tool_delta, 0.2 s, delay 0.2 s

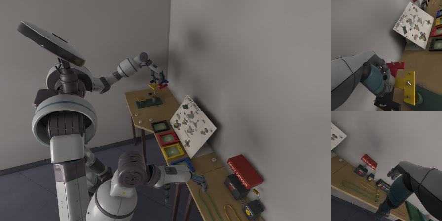R 91 633 308, 34 93 -15, 92 -30 24, 119, tips 21 -14 152, 30 130 154, 6 130 155. L -46 770 1429, 13 99 11, -95 9 31, 28, tips 22 -32 153, 34 -82 155, 8 -80 154. Base. Camera 1019, 2 62 78, 100 -3 0

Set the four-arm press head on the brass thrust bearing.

R499499500t500500500i500500500m500500500 L519533551493515528485t503471491i498515495m500512495 B500500500
